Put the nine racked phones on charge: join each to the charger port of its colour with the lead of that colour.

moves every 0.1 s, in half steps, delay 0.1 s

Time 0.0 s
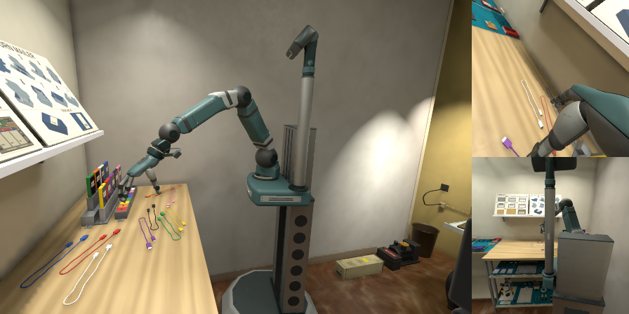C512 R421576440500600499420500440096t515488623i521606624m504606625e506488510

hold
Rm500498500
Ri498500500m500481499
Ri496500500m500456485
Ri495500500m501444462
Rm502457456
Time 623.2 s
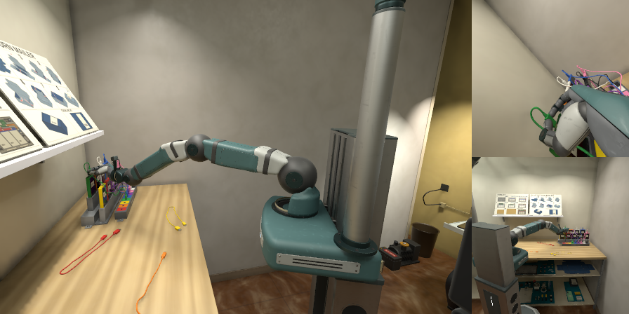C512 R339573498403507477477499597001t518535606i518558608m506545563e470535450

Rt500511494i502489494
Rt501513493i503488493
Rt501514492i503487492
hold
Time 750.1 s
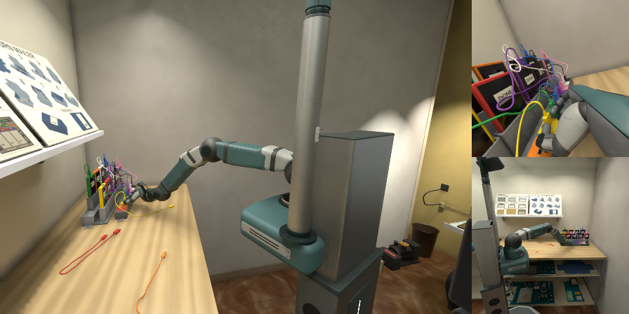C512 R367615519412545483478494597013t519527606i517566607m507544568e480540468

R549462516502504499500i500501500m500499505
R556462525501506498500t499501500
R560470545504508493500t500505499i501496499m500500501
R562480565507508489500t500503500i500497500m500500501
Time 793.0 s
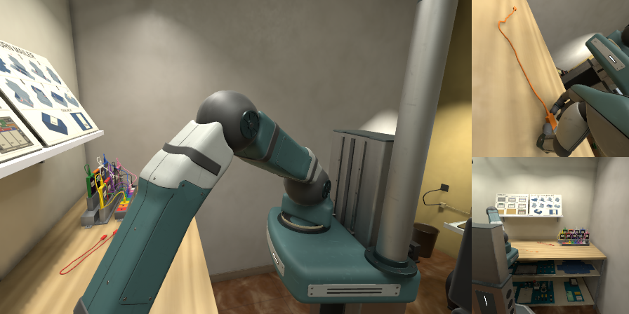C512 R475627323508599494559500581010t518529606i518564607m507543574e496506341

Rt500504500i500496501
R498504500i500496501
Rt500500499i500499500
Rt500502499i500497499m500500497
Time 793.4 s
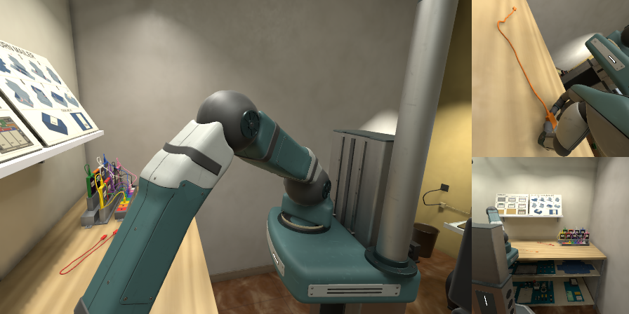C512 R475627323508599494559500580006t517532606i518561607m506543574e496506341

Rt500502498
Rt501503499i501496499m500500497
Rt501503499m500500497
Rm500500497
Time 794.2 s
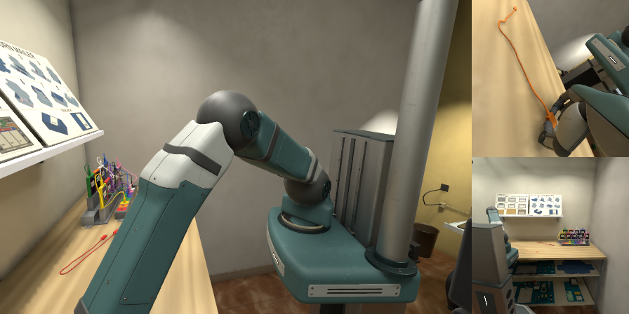C512 R475627323510599493557500582004t518533606i518561607m506543566e496506342

R498504502487476481500t500501499
R498504502487470475500m500501501
R498504502487470473500m500500502
R498504502488470471500t500500501m500500503
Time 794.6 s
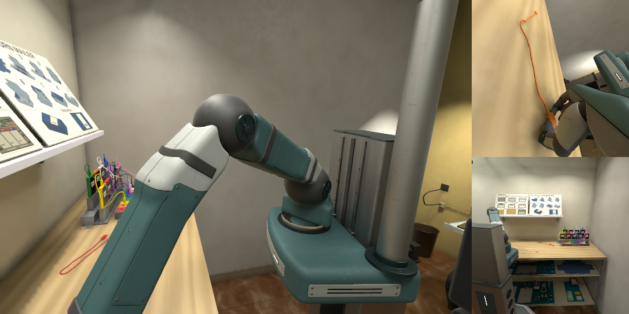C512 R476627323526596489542499591005t518533606i518561607m506544566e494508342

R498504502488472471500i500499501
R498504502490474469500
R498504502493480474500m500500501
R500504502494484478500m500500501
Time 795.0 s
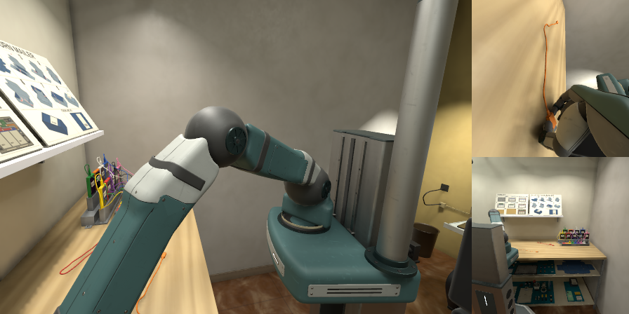C512 R476627323548587489524500597005t518533606i518561607m506544568e491512342

R500504502496490487500
Rm500500501
R502506500
hold
hold
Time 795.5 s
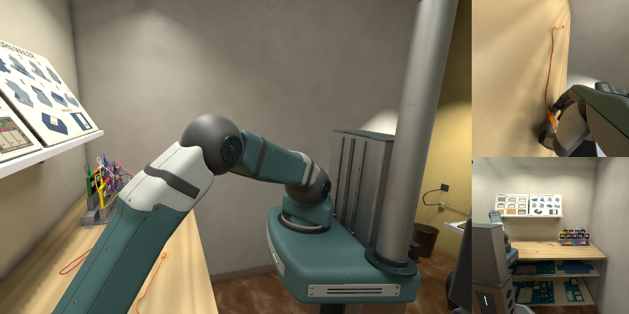C512 R476626323555583490519500598005t518533606i518561607m506544569e490515341

R500500500500500500500
hold
hold
Ri500498499
R500500500
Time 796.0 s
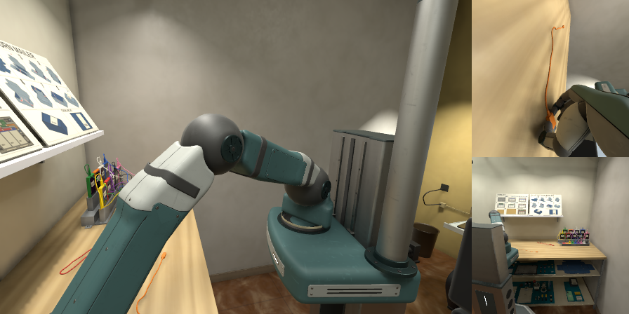C512 R476626323554583490519500598005t518532606i518561608m506544569e490515341

hold
hold
hold
hold
R502504500i500499500
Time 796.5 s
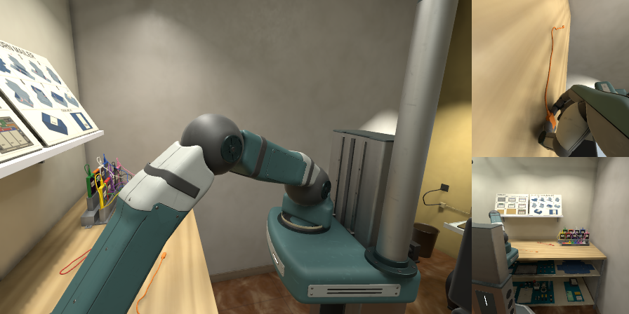C512 R476626323554583490519500598005t518532607i518561608m506544569e490515341

R502506500t500499500i500501500
Rt500496501i500504500
Rt500494501i499506500
Rt500492501i499508501m500500502
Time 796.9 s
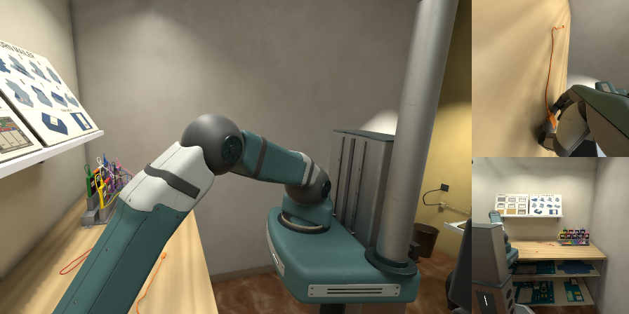C512 R476627323554583490519500598008t517530606i518563607m506544569e490515341

R500504502t500492501i499508501m500499503
Rt500493501i499507501m500500504
R500500500
R500488490500498498500t500498500i499502501
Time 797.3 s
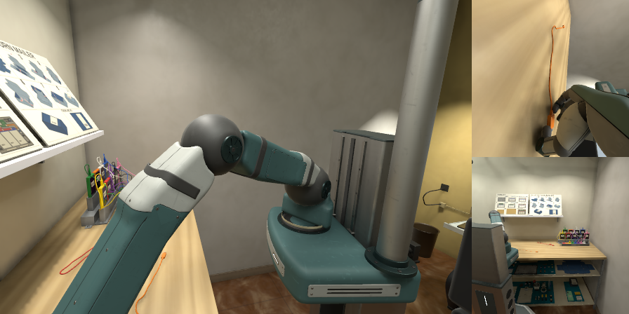C512 R476627323554583490519500598019t517523606i517571607m506544573e490515341

R498476481500496498500t500502500i500498500m500500499
R497470477500496500500m500500498
R498472479500496500500i500497500
R498484487i500499500m500500501
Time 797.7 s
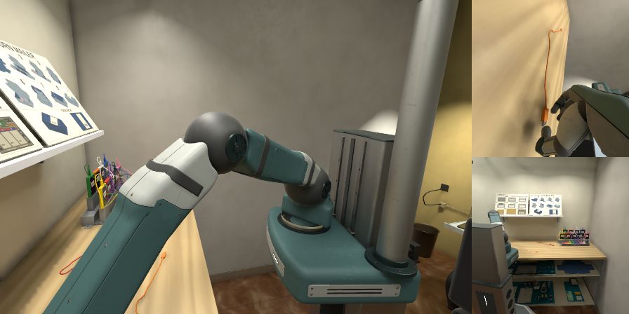C512 R476621319555583492516500599017t517524606i517569607m506544572e492514340

Rm500500501
Ri500499500m500500502
Ri500500501
hold
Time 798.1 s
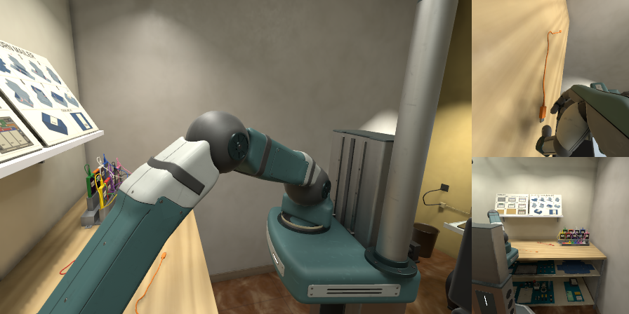C512 R476620318555583492515500599016t517525606i517568608m506544574e492514340

hold
R500498502504510511500i500500499
R497498504508520522500i500500499
R495498503512526531500
R497498504513532535500
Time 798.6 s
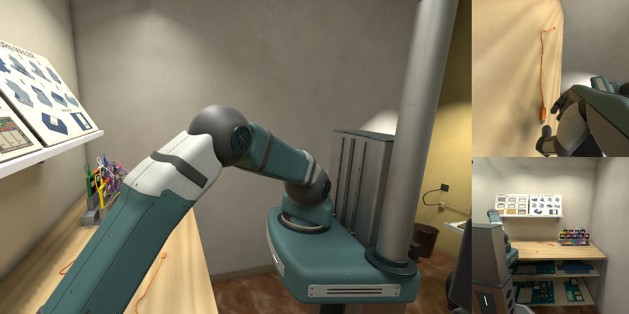C512 R475621319542590490528497596016t517525606i517568607m506544574e494511341

R497498504513536535500
R497498504514536533500
R496498501511530529500
R496498501506524522500
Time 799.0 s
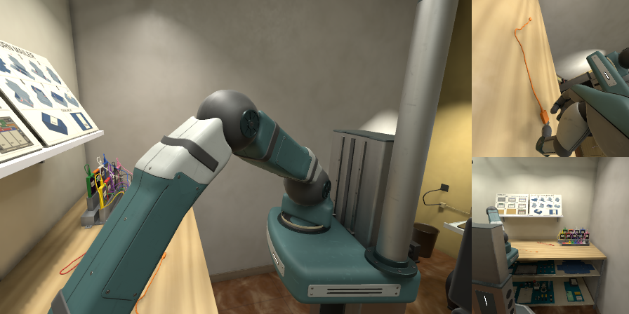C512 R473621320518598492549498587016t517525606i517568607m506544574e496506342

R500500502504514513500
hold
hold
hold
R506506511500500498500t500501500i500499500
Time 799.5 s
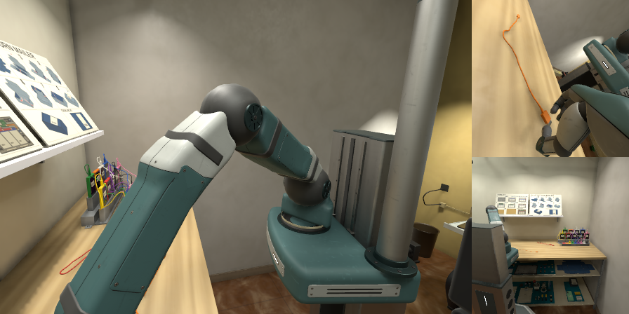C512 R473621320510599493557501582016t517525606i517568607m506544574e497504342

R512514521t500503499i500497499m500500499
R513520519t500501500i500499500m500500501
R509522514t500503499i500498499m500500499
R505522507t500499500i500500501m500500501
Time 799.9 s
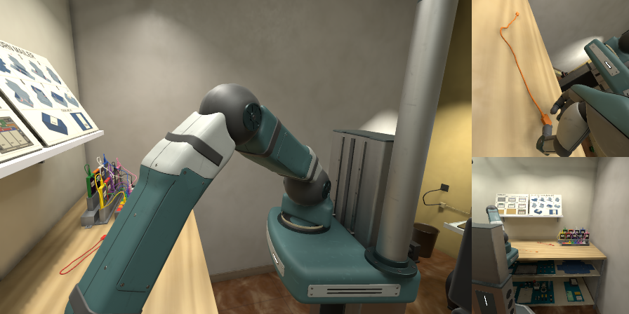C512 R475624323510599493557500582013t517527606i517567607m506544574e496504343

R504522503t500502500i500498500m500500499
R502514500t501503499i501496499m500500497
R500504500t500500501i500499500m500500501
Rt500502500i500498500m500500499
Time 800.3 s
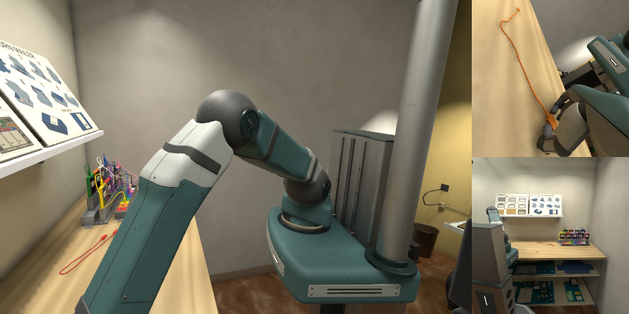C512 R475627324511599493557500582010t517529605i518565607m506544572e496506342

Rt500503500i500497500m500500497
Rm500500497
Rt501503499i501497499m500500497
Rt501503499i501497499m500500497
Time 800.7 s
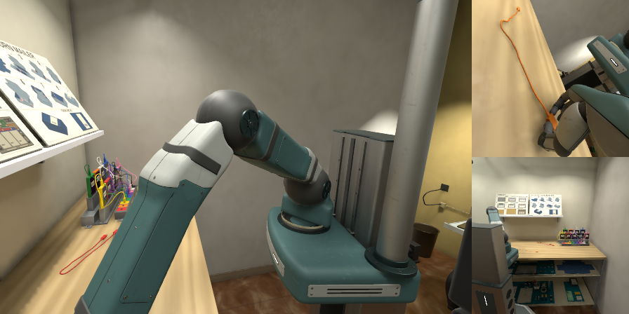C512 R475627324511599493557500582006t517531605i518562607m506543570e496506342

hold
Rm500500497
Rt500503500i500497500m500500497
Rm500500497
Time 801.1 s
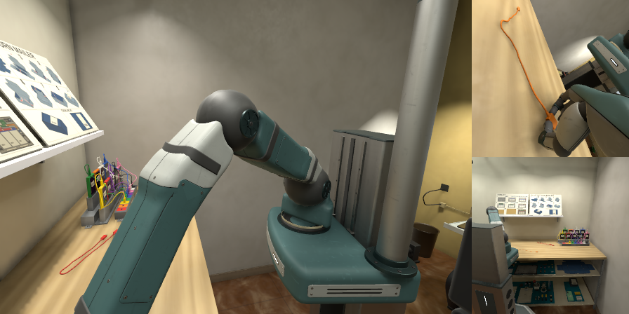C512 R475627324511599493557500582005t518533605i519561606m506544566e496506342

Rt500503499
Rt500504499i500496499m500501498
Ri500497499
R500502500497492493500t500503499m500501500
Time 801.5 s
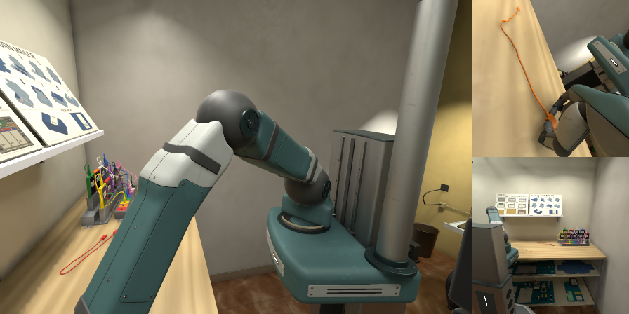C512 R475627324511599493557500582004t517533606i518560607m506544563e496506342

R500502502493482486500t500502499i500498499m500500501
R498502502488476479500i500498500m500500503
R498502502487472475500
R498502502487470473500i500499500m500500503
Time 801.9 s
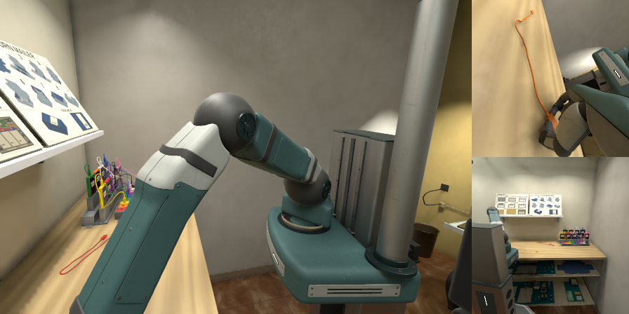C512 R476627324523597489545499589005t517533606i518560607m506544565e495507342

R498504502488472471500t500501500m500499503
R498504502490472469500
R498504502492476468500
R498504500493480472500m500500501
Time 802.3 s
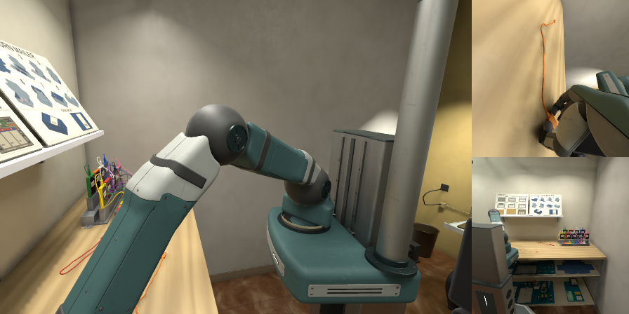C512 R476627324549587489524499597004t517533606i518561607m506543568e491514341

R500504500494486478500
R500504502496492487500m500500501
hold
Rm500500501
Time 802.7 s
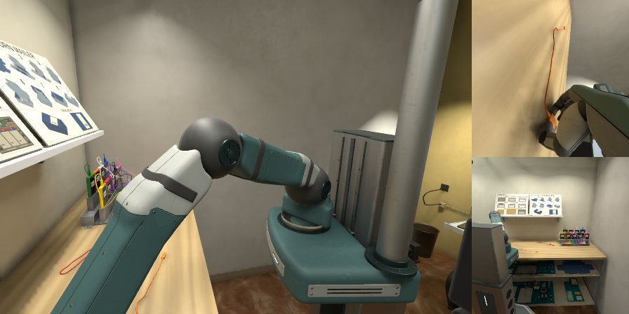C512 R476626324558581491517499599004t517533606i518561607m506543569e489517341

R502504500
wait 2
Rt501503499i501497499
Rt501506498i501494498m500501499
Rt501508497i501492497m500500497
R500500500
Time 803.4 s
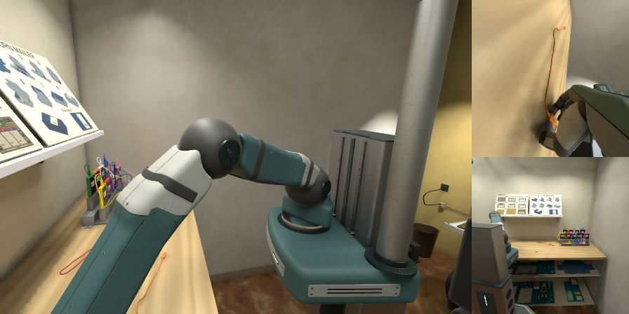C512 R477626324558581491517499599004t517533606i518561607m506543569e489517341

R500480500m500500497
R500456502t501506497i501494497m500500497
R494436507496500499500
R489424516490498498500t501507496m500501498
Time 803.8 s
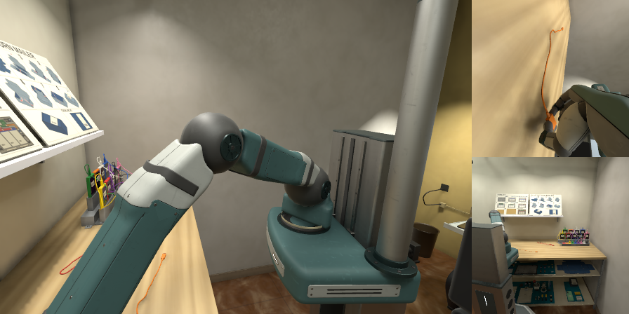C512 R476622324558581491517499599004t517533606i518560607m506544566e490514342

R477422532478496498500t501508496i501493497m500501498
R468422549468494498500
R461424561462490498500m500501499
R458426567461488500500
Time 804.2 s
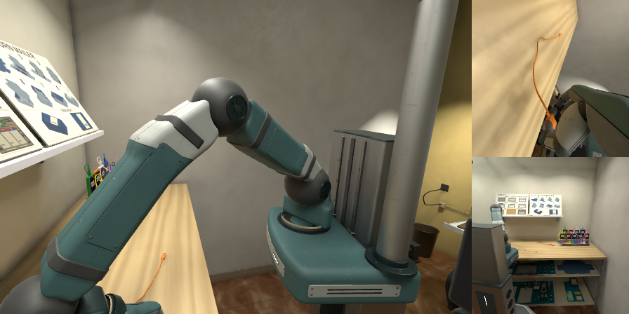C512 R472605330559578480514515598004t517533606i518560607m506545563e493499353

R453434572460488504500
R448446575462488507500
R445456581465488511500
R446462583467488514500
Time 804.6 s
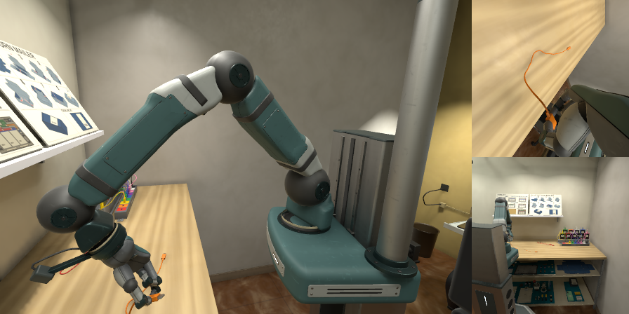C512 R460590348560570461504546589005t517533606i518560607m506545563e496483374

R450464586470486516500
R455466589474484519500
R459466590477484522500
R465466591479482522500
